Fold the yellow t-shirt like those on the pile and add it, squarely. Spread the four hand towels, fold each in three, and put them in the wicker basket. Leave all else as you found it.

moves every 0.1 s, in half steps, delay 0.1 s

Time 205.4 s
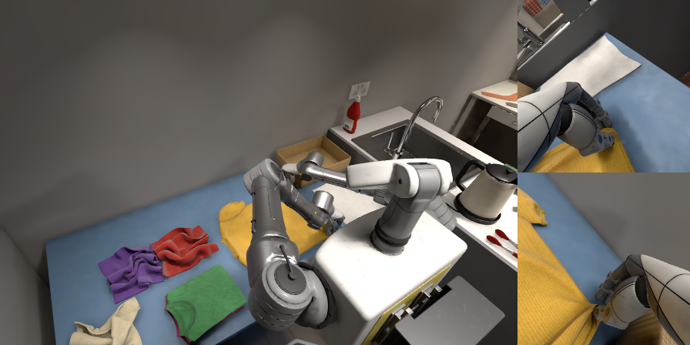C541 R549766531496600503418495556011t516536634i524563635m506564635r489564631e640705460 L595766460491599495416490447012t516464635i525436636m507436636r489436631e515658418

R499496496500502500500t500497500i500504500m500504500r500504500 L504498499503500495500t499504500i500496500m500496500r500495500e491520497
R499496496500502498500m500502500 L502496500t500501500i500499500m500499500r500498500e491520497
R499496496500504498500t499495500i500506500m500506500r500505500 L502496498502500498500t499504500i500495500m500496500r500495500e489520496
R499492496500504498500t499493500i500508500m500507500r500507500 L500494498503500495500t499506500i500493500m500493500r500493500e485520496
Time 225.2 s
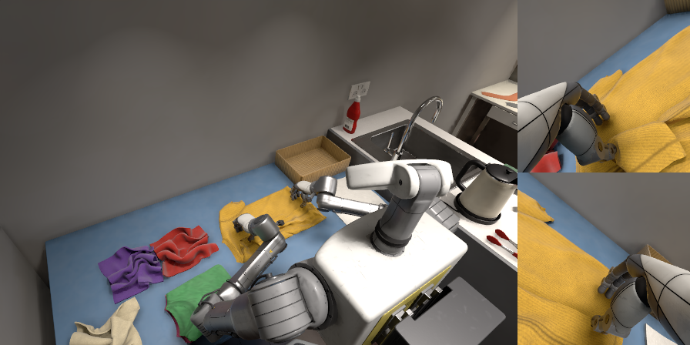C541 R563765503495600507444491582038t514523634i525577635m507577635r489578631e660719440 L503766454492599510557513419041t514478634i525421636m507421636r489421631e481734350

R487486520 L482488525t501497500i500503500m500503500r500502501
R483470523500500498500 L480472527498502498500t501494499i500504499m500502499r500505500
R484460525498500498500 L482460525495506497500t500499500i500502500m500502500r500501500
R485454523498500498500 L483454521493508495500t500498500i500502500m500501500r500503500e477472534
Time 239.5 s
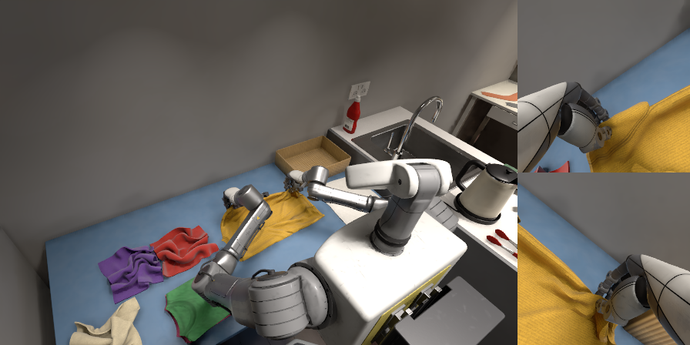C541 R555760515492599512444486582000t518548631i526563635m506563635r489558632e651718446 L490754479492599511557514419000t519451631i525435635m506437635r489440632e480723370

R511490480507500503500t501515493 L521488466505500503500t501486494
R513494480507500503500t501515493 L523490466505500503500t501485493
R513494480505498503500t501515493 L525496464505500503500t501486493
R513498478505500503500t501515493 L523502464505500505500t501486493
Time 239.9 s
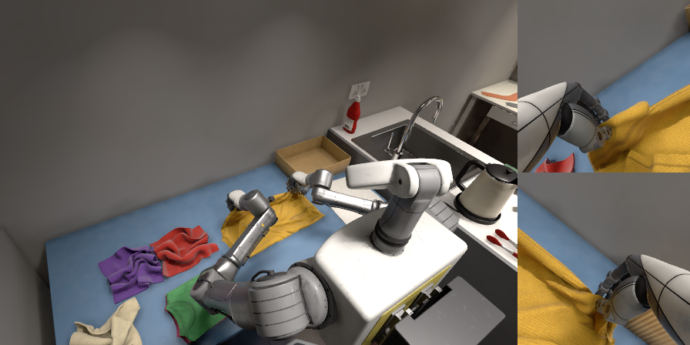C541 R557758512490598516444481581000t518549631i525563635m506563635r489558632e655719442 L494751473489598516556519420000t519451631i525435635m506437635r489440632e480726365

R511500478507500505500t501515493 L521506464505502505500t501486494
R511504478507500505500t501515493 L521508466507502503500t501486494
R511506480507500503500t501515493 L521514466507500503500t501486494e504516475
R511510482505500503500t501515493 L519520469507500503500t501486494
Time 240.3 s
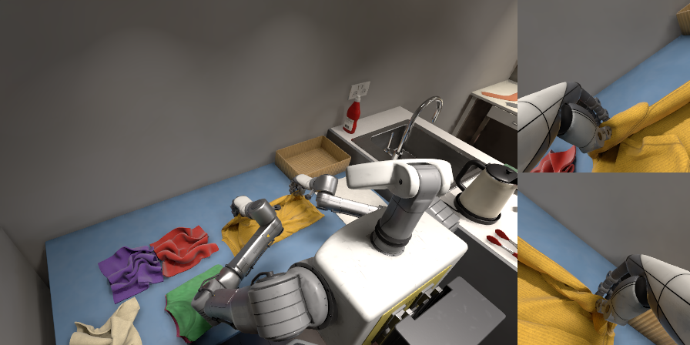C541 R560758508486597520445476580000t519549631i525563636m506563635r489558632e659721437 L499752466486597520555524420000t519451631i525435635m506437635r489440632e481730358

R511514482505500503500t501515493 L516526471505500505500t501486494
R508514485507500505500t501515493 L514528475505500505500t501486493
R506516487507500505500t501515493 L513534480507500505500t501486493r500501500
R505518491507500505500t501515493 L508534485507500503500t501486494
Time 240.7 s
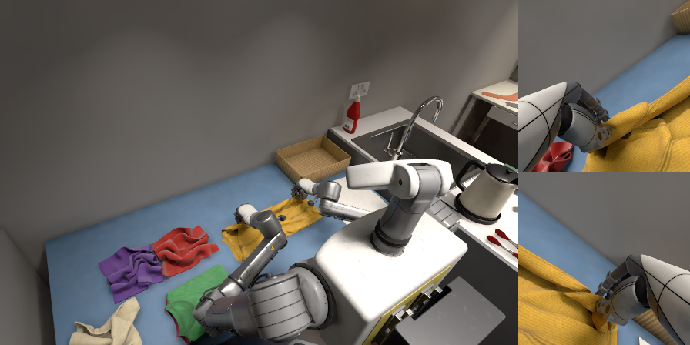C541 R562761505484596524446471579000t519549631i525563636m506563635r489558632e662725431 L502757461483596524554529421000t519451631i525435635m506437635r489440632e483733352

R503514493507500503500t501515493 L505530491505500503500t501486494
R501510496t501515493 L501520496504500501500t501486494
R499504496t501515493 L501510496t501486494
Rt501515493 Lt501486493
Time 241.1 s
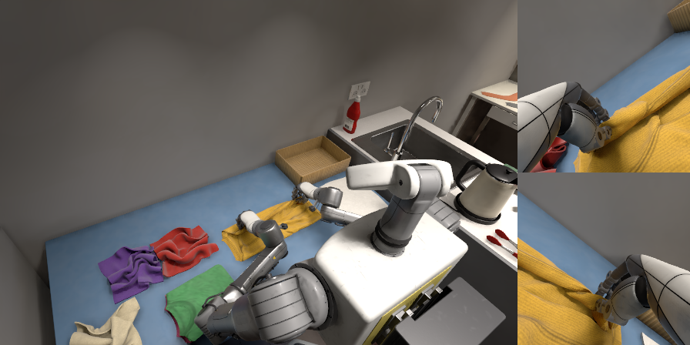C541 R563764504481594527446467577000t519549631i525563636m506563635r489558632e662727426 L504763459480594527553534422000t519450631i525435635m506437635r489441632e484736349

Rt501515493 Lt501486493
R500498498t501515493 Lt501486494
Rt501515493 Lt501486494
Rt501515493 Lt501486494
Rt501515493 L498498500t501486494
Rt501515493 Lt501486493
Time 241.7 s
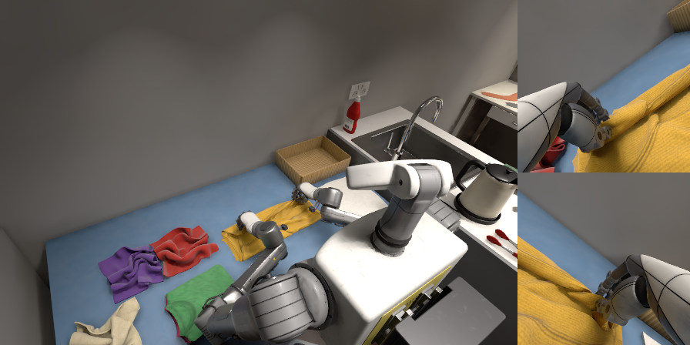C541 R563765504481594527446467578000t519549631i525563636m506563635r489558632e662728426 L504764459481594528554534423000t519450631i525435635m506437635r489441631e484736348

Rt501515493 Lt501486493
Rt501515493 Lt501486493m500507497
Rt501515493 Lt501486494
Rt501515494 Lt501486494
Rt501514494i497486495 L500496498t501486494
R500496498t501514494 Lt501486494e493494507
Rt500510496i498488496m500494498 L500496498498500498500t500489496i498513496m500506498r500499500
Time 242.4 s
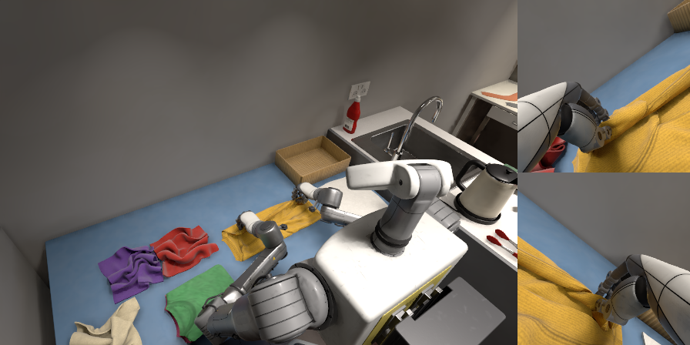C541 R563765504481594527446467578000t518549631i525563636m506563635r489558632e662728426 L504764459481594528554534423000t519450631i525435635m506437635r489441631e484735349

R498494500498500498500t499501500i499493498m500497499r500503500e501490516 L498496500t499500500i499507498m500503499r500497500
R496494501495500497500t498489503i500501500m500503500r500508500 L498496502495500497500t498512503i500500499m500497500r500493500
R496494503493500497500t498491503i500499500m501500500r500505500 L496496503493500495500t498511503i500502500m501500500r500496500
R498496502491500495500t498487502i500504500m501503500r500506500 L495496505493500495500t497514502i500497500m500496500r500495500
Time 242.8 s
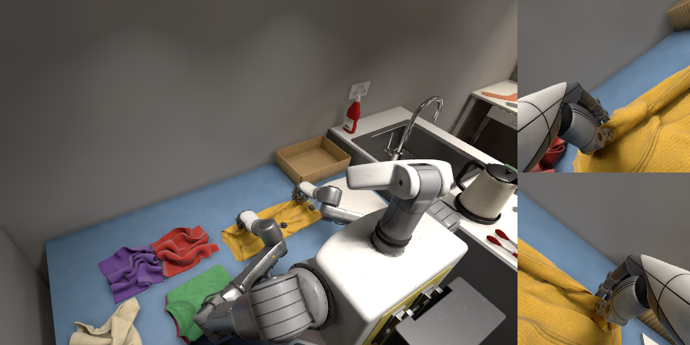C541 R562764504483595525446469578004t517543633i525562635m506563635r489563632e662726429 L504763460482595525554531422004t517457633i525436634m506436635r489437631e483735350

R498496502491500493500t499496501i500501500m500499500r499500500 L495494505491500495500t499506501i500499501m500499500r500499500
R496496503491500493500t499496500i500504500m500503500r500503500 L495496507491500493500t499505500i500496500m500496500r500496500
R497496505491500493500t500501500i500500499m499500500r500500499 L495498507491500491500t500501500i500499500m500499500r500499500
R495496507491500491500t500497500i500503500m500504500r500504500 L493498509489500492500t499503500i500496500m500496500r500495500
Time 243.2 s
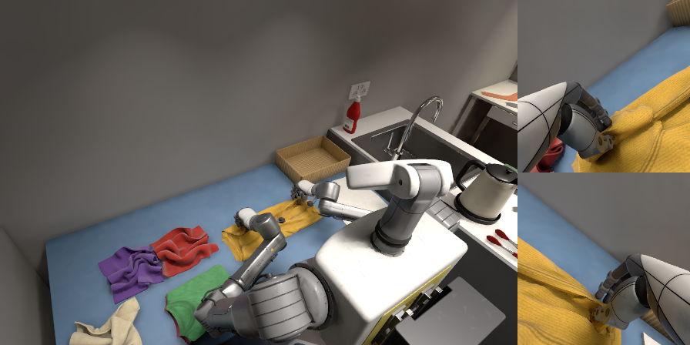C541 R562764505487597519445477580013t516535635i525565636m507565635r489566632e661723433 L503763461487597519555523420017t516466634i525434635m507433635r489433631e483734353

R495498507489500492500t500500499i500501500m500501500r500501500 L494498511487500492500t500501500i500499500m500499500r500499500
R494500511484500490500t499497500i500504501m500504500r500504500 L493500519484500490500t499503500i500496500m500496500r500496500
R490502514480500487500t500499500i500501500m500501500r500501500 L492502526482500487500t500501500i500499500m500499500r500499500
R488502516479500485500t499496500i500503500m500503500r500503500 L493502530482500487500t499504500i500496500m500496500r500496500
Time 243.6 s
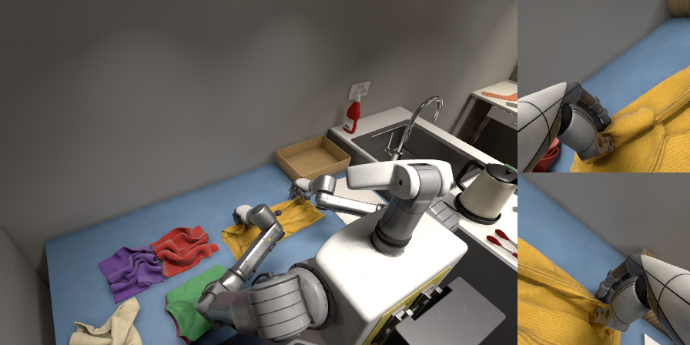C541 R561765507493599509444489582018t516534634i525568636m506568635r489568631e658720440 L502764464494599508556510418022t515468634i525431635m507430635r489430631e484732358

R490502516482500487500t499494500i500506500m500506500r500506500 L494502527482500487500t499506500i500494500m500494500r500494500
R495500507484500490500t499491500i500509500m500509500r500509500 L499500518484500490500t499509500i500490500m500491500r500491500
R502498500491500493500t500497500i500504500m500504500r500503500 L505498505491500493500t500502500i500496500m500497500r500497500
R507496491495500495500t500499500 L511498490495500495500t500501500m500499500
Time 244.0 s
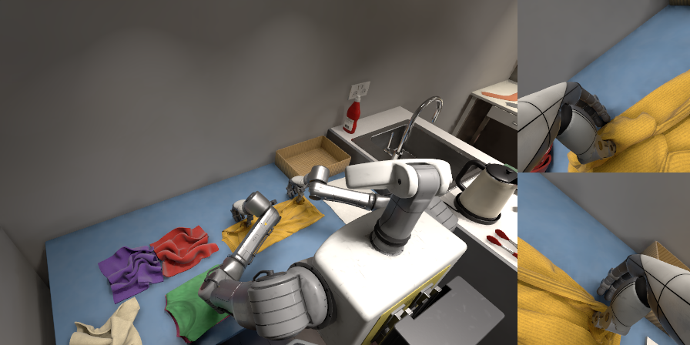C541 R560766509502600496443504582032t515527634i525575636m506575635r489576631e652715448 L501765469502600496557495418037t514476634i525423635m507423635r489422632e485727367

R511496480495500497500t500501500i500499500m500499500r500499500 L517498477495500497500t500500499i500501500m500500501r500500499e499502496
R514496473495500497500t499496500i500504500m500504500r500504500 L521498466t499503500i500497500m500497500r500497500e500506490
R518498471t500499500i500501500m500500499r500501500 L524498462498500498500t500501500i500499500m500499500r500499500e496506485
R519496469498500498500t499497500i500503500m500503500r500503500 L528500459t500501500i500499500r500499500e494506485
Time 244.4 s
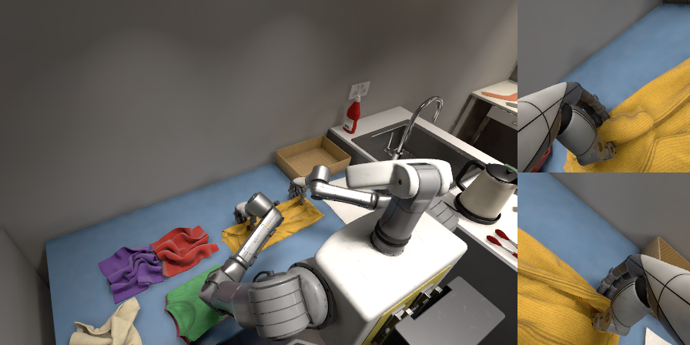C541 R563766506505600493444509582035t514526634i525576636m506577635r489577631e654714448 L505764464504600493557492418039t514477634i525422635m507422635r489421631e485728366

R519498467t500499500i500499500m501500500r500501500 L528500457498500498500t500499500r500501500
R518496471t500497500i500503500m500503500r500503500 L526500459t500497500r500503500
R514498473t500499500i500500499m500501500r500501500e517494495 L524500462t501492499i500504500m500502500r500505500
R512498476t500499500i500501500r500501500e514494498 L523498464t501484497i499508499m500504499
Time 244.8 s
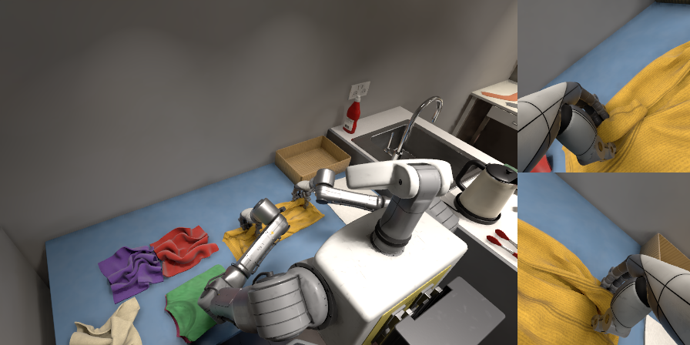C541 R567765499505600492444509582039t514523634i525578635m507578635r489579631e660714445 L512765455505600492557491418036t515474634i525422635m507422635r489424631e486731360

R511498478e511498494 L520498462t502480494i499512497m500507498r500504500
R511498480e511502492 L522498462t501485496i499509498r500504500
R511496480r500499500 L522500462t499495499i500504499r500504500
R511498480 L523500464t498503502i500499501m500501501r500502500
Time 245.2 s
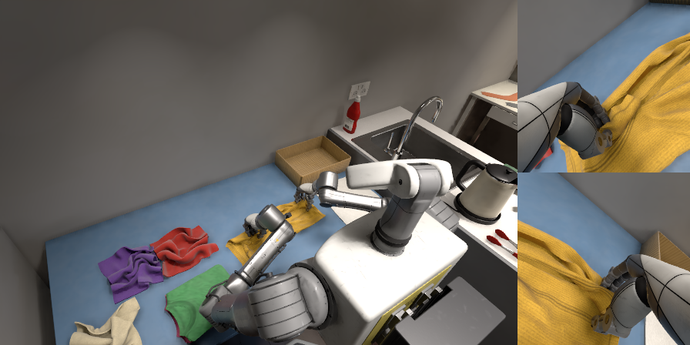C541 R569765496505600492444509582039t514523634i525578636m507578635r489579631e663713444 L516765449505600492557490418009t518456629i524433633m507428634r489428631e487734356

R509496480 L521498466t497510503i501495501m500498501r500498500
R509496480 L519498469t497515504i501493502m500497502r500495500
R509494480 L518496471t498514503i501494502m500497501
R515486479500496500500 L520486473500504500500
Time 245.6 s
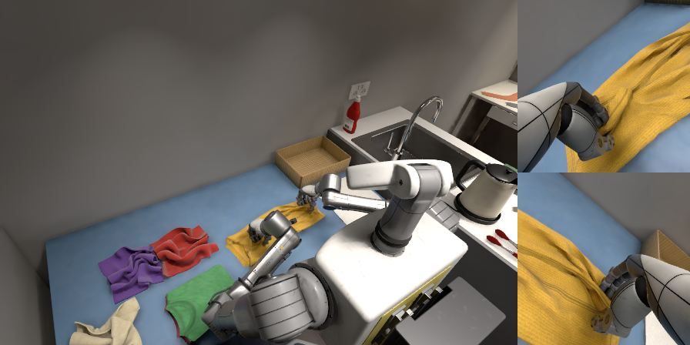C541 R572765491505600492444509582039t514523634i525578636m507578635r489578631e666714441 L521764442505600492557490418028t515470634i525426635m507426635r489426631e489737351

R521468478502490500500 L520470473502510502500i500499500e493498497
R524454482504486501500 L519456477502516502500t500501500e485492504
R524446488503482504500 L515448481502520502500e481488511
R522448497500482502500 L511450490502522502500
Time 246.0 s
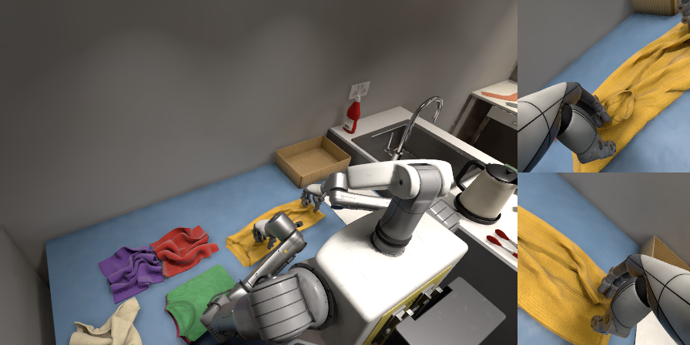C541 R576757488504600495436507576039t514523634i525578636m507578635r489578631e674707441 L525756437503600494548493412032t515473634i525426635m507425635r489425631e487736351

R517454503500482500500 L503458495500522500500
R513460506500482500500 L500462498500522500500
R513460506500482500500 L497462496500522500500i500499500m500499500r500499500
R515460506500480500500 L497462496500524500500
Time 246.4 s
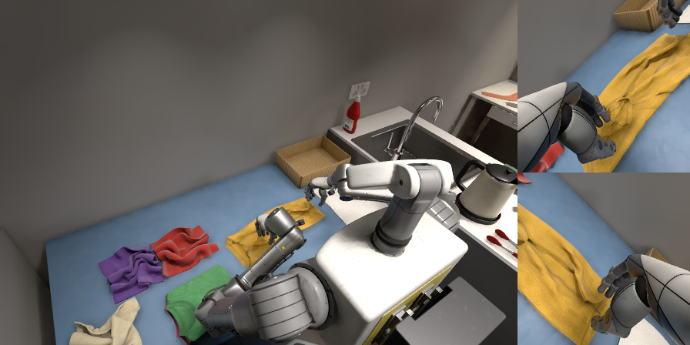C541 R579749489505600496427506569039t514523634i525578636m507578635r489578631e679700444 L526749437502600494535494406032t515473634i525426635m507425635r489425631e484734353

R515462508498480498500 L497464496500524498500
R513462508498480498500 L497464496498526498500t500501500
R515464508498480498500 L495466497498526500500
R516464510500480498500 L493466497498528500500i500499500m500499500r500499500
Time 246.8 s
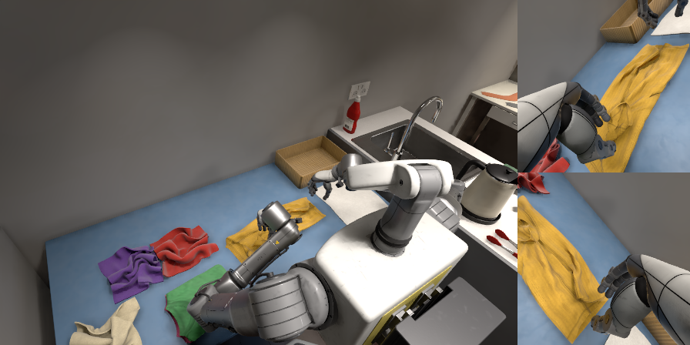C541 R583741491506600496418508557039t514523634i525578636m507578635r489578631e683689447 L525742437501600493517493402033t515474634i525425635m507425635r489424631e478730355

R516466510500478498500r500501500 L493466495498528498500e463472512
R516468510498478498500 L493468495498530498500t500501500i500499500m500499500
R518468509497478496500 L493470495498530498500
R518470509497478496500m500501500 L489470496498532500500t500502500i500499500m500499500r500499500
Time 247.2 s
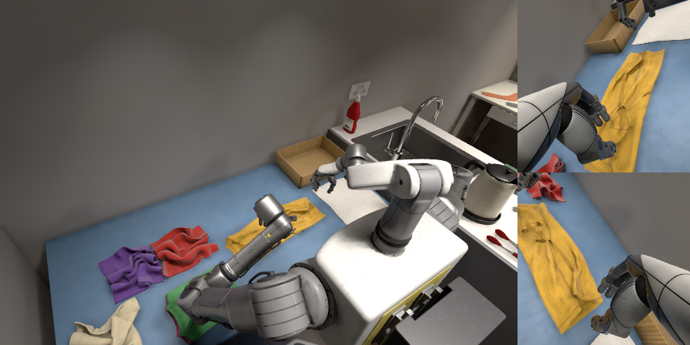C541 R586735494509600496410509543039t514523634i525578636m507578635r489579631e685679450 L524735436499600491496491400035t514474634i525424635m507424635r489423631e471725357

R518470509497476496500 L489472496496532501500t500501500
R518474511497476494500t500499500i500501500r500501500 L487474496496532501500t500502500i500498500m500498500r500498500
R518474513499474492500 L489474496494534501500t500501500i500499500m500499500r500499500
R516476512499474492500 L487476496494536501500t500502500i500498500m500498500r500498500
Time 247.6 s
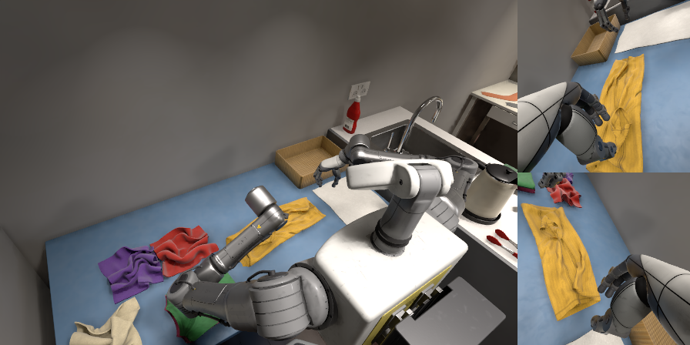C541 R591730497513599497404513526040t514523634i525579636m507579635r489579631e686670452 L521730436496599489472488405038t514476634i525422635m507422635r489422631e464719359

R518478511499474492500 L485478496494538501500t500501500i500499500m500499500r500499500
R516484510499478492500 L485482496494532501500t500502500i500499500m500499500r500499500
R511488508499482492500 L487486496494524503500m500499500
R507492503 L493492495496514501500
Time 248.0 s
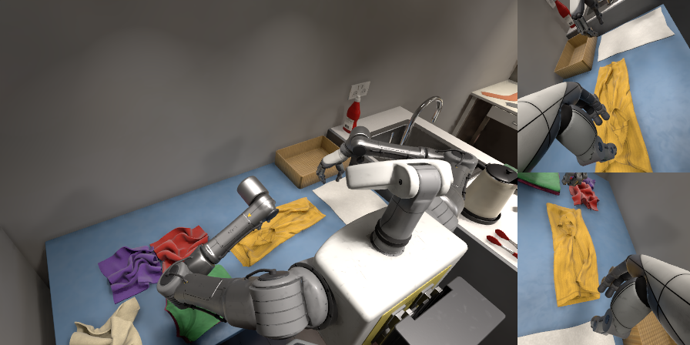C541 R594726500519598499402519509041t514522634i525579636m507579635r489580631e684665454 L519726435491599486450484415041t514477634i525421635m507421636r489420631e458711362

R502494500500496498500 L497496496
L499498496500502500500
hold
hold
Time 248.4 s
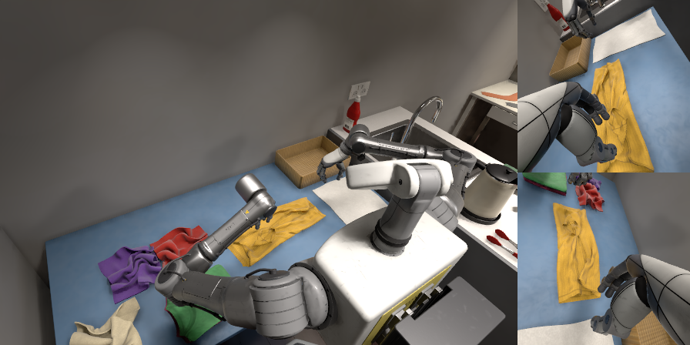C541 R595725500520598499402520505041t514522634i525579636m507579635r489580631e683665455 L518725435490598485446482418042t514478634i525421635m507420636r489420631e457709363

hold
L500500498
R500500498
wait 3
R482498489500494500500 L499502494502502500500
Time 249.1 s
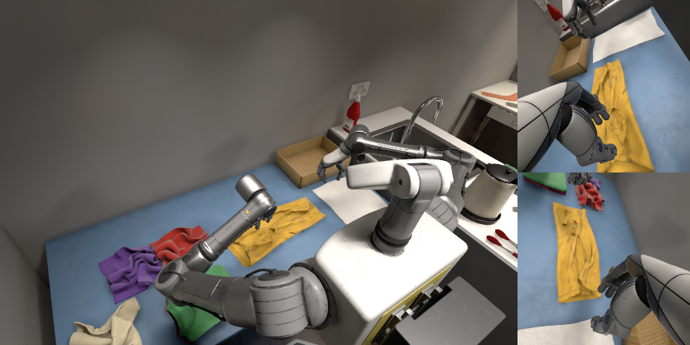C541 R595726501520598499402520506041t514522634i525579636m507579635r489580631e683665455 L518725435490598485446482418042t514478634i525421635m507420636r489420631e457709363

R459498482500488502500r500499500 L497506492502504498500t500499500m500501500
R433500474500480502500 L494512491504506497500
R418502468500474502500t500501500i500499500 L494516489504508497500i500501500r500501500
R412504465501474504500m500499500 L494520487504510497500m500501500
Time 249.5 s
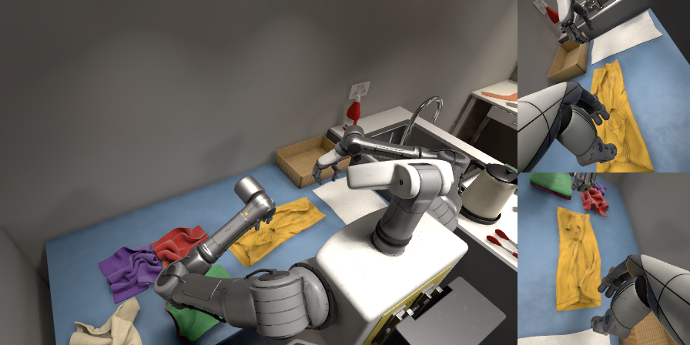C541 R587726498519598501402519497041t514522634i525579636m507579635r489579631e678669458 L518727434491599487443484419041t514478634i525421635m507421635r489420631e456710360

R414506465501474504500r500499500 L494520487504510497500t500499500m500501500
R415510465499474504500i500499500 L496522488506510497500i500501500r500501500
R417512464499476504500t500501500m500499500 L496524488503508495500t500499500m500501500
R419514464499478506500 L496524488503508495500
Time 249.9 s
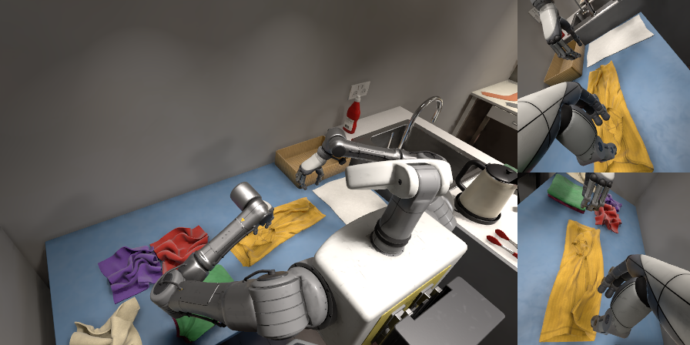C541 R569728491517598504404517478039t514523634i525578636m507578635r489578631e665677465 L517731432492599491437487423039t514477634i525422635m507422635r489421631e455712355

R422514466499478506500i500499500m500499500 L496524490504508497500t500499500i500501500m500501500r500501500
R421518464499478504500 L496526490504508497500
R424518465499480504500 L496526490503506495500
R426520465499482506500 L496528490503506495500
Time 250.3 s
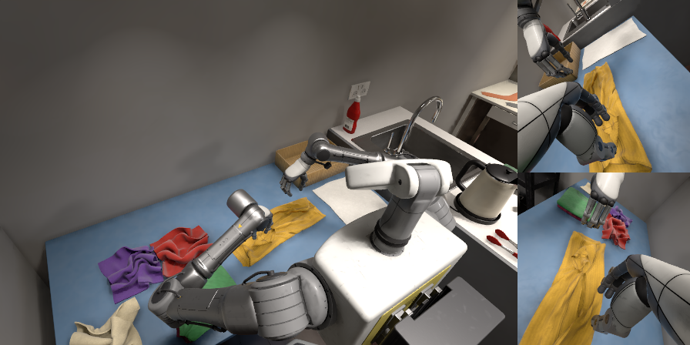C541 R552732484513599505408514463037t514524634i525577636m507577635r489578631e651683468 L516737431493600493433491427037t514476634i525423635m507423635r489422631e455714350

R429520463499484506500t500501500i500499500r500499500 L497528492504506497500t500499500
R431522462497484507500i500499500 L497530492506504497500
R433524462497484507500i500500499 L497530494505504495500
R435526462497486507500i500501500 L499532494503504495500
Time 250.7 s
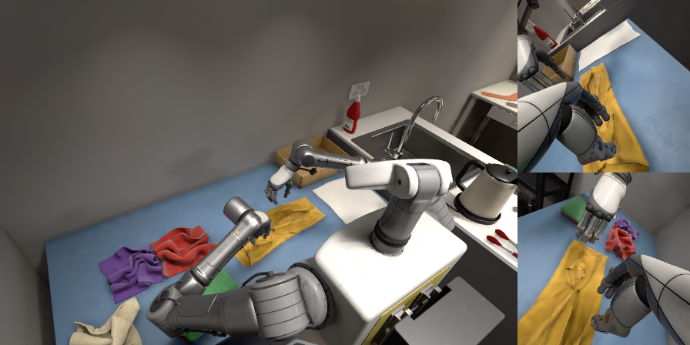C541 R536736477509600505413510451036t514524634i525576636m507577635r489577631e637689470 L515743430496600496430494429036t514475634i525423635m507423635r489423631e455717344

R437526461499486506500i500501500 L499532494504504497500
R439534461497488507500 L499534494504504497500
R441540463497488507500 L501536494503504495500
R444548464497490507500 L499536496
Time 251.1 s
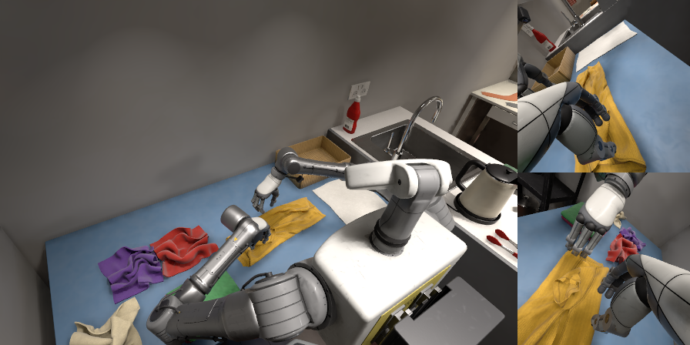C541 R522743469505600503419505442036t514525634i525577635m507577635r489577631e625695468 L515751429498600499427498431036t514475634i525423635m507423635r489423631e456719340

R444554464497490507500 L499540496504502497500
R446560464495492507500 L499540496506502497500
R450560465495492507500 L499540496504502497500
R459550472497494507500 L501534496504502497500
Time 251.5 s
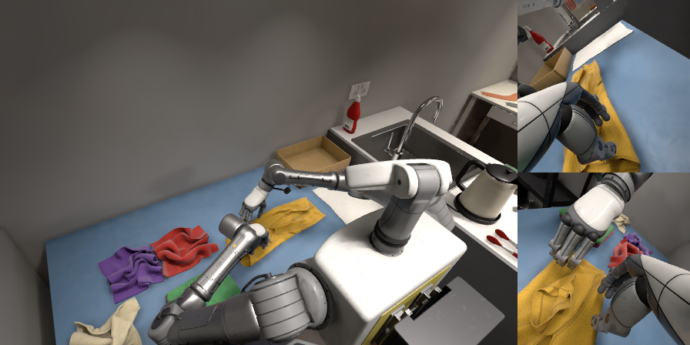C541 R510755462500600500423500436036t514525634i525577635m507577635r489577631e613702464 L515759429501600501426501433036t514475634i525423635m507423635r489423631e458722335

R471536480499496504500 L502524498
R486518490 L502512498502500498500
hold
hold
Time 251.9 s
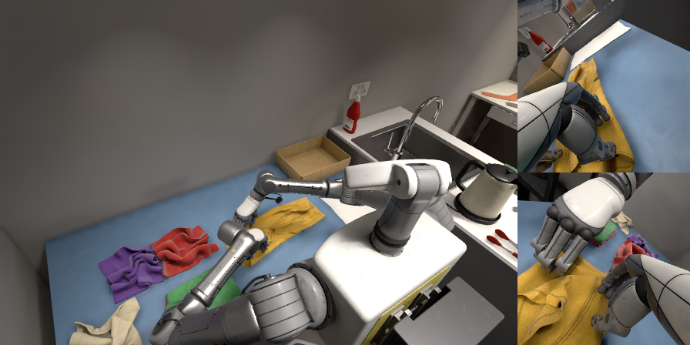C541 R503763457498600498425497433036t514525634i525577635m507577635r489577631e606706460 L515765429503600503425504433036t514475634i525423635m507423635r489423631e459724333

L502498500
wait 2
L502498500
R504498499 L504496501
hold
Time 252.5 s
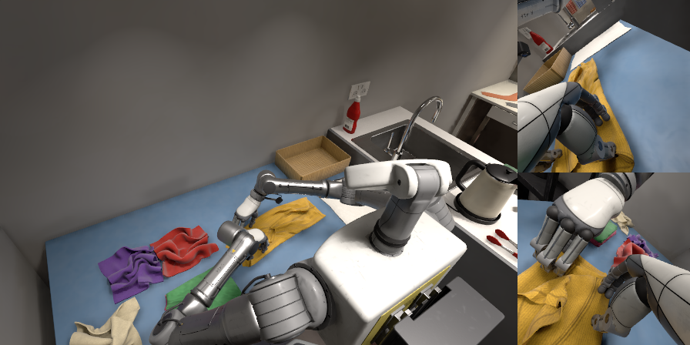C541 R503763457498600498425497434036t514525634i525577635m507577635r489577631e606706460 L515765429503600503426504433036t514475634i525423635m507423635r489423631e459724333

L502498500
hold
hold
L502500498
R502500498
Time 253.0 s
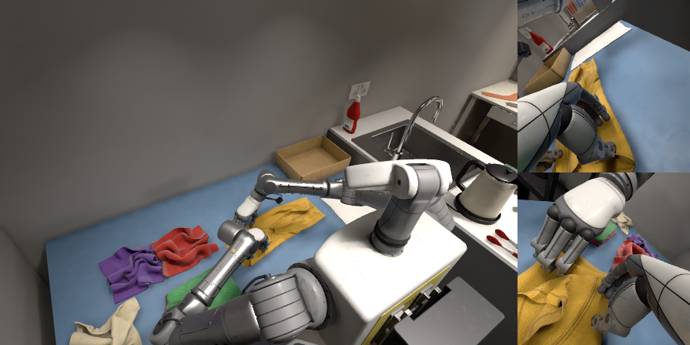C541 R504763457498600498425497434036t514525634i525577635m507577635r489577631e607706460 L515765429503600503426504433036t514475634i525423635m507423635r489423631e459724333

L502502498
R502502498 L502502500
R500502500 L502502500
R500502500
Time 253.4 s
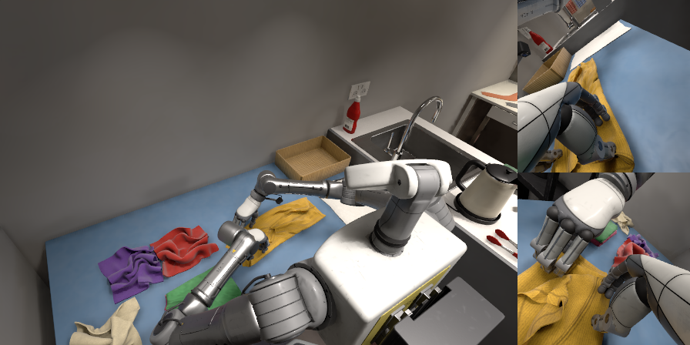C541 R503764457498600498425497434036t514525634i525577635m507577635r489577631e606706460 L515766429503600503425504433036t514475634i525423635m507423635r489423631e459724333

R502500498 L502500498
R502502498 L502502498
hold
R502502498 L502500500
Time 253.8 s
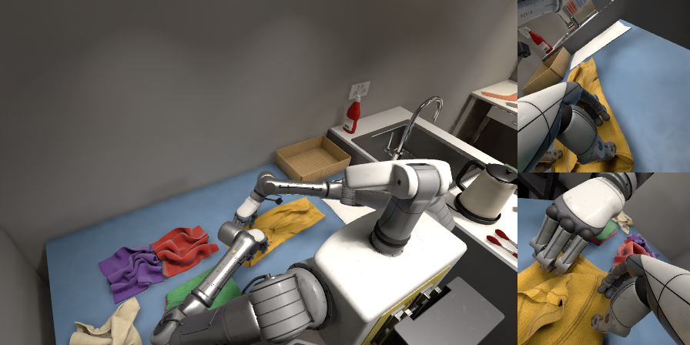C541 R503765457498600498425497434036t514525634i525577635m507577635r489577631e606706460 L515766429503600503425504433036t514475634i525423635m507423635r489423631e459724333

R502502500 L502500498
R502502500 L503500495
R500500500 L507500493
R498500502 L511502490
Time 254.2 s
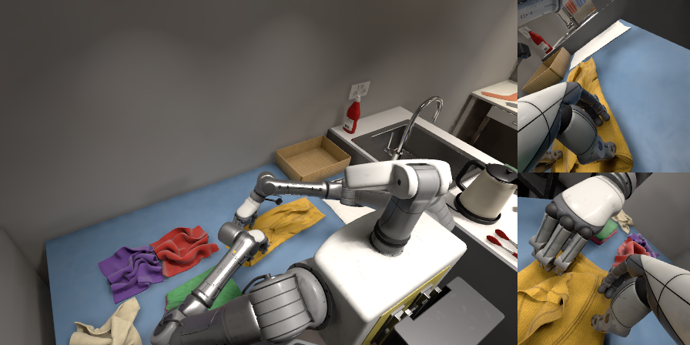C541 R503765458498600498425497434036t514525634i525577635m507577635r489577631e606707459 L516766428503600503426504433036t514475634i525423635m507423635r489423631e460724332

R498500502 L512502488
R498502502 L512502486
R498500502 L512502486
R496500503 L512500486
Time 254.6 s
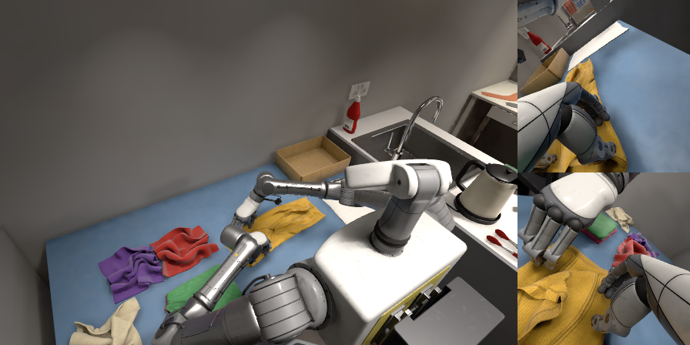C541 R503766458498600498425497434036t514525634i525577635m507577635r489577631e605706459 L518767426503600503426504433036t514475634i525423635m507423635r489423631e460725331

R496500503 L512500486
R498500502 L512500486
R499498504 L512502488
R499498504 L514502488
